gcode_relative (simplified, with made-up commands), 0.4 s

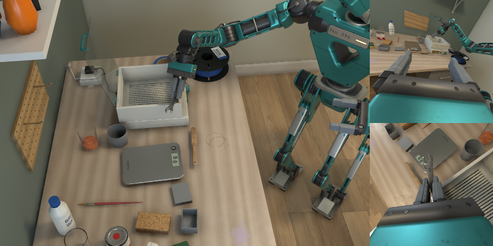R 606 -388 936, 60 20 -78, 31 -95 0, 13. L 409 129 1015, 40 -91 -7, -91 -41 8, 94. Camera 1413 407 2006, -49 -46 -73, -66 75 -3

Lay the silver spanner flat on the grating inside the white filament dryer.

T1 G91 G1 X-3.2 Y-95.5 Z-4.6 A-0.2 B-0.1 C-1.9 S0.0
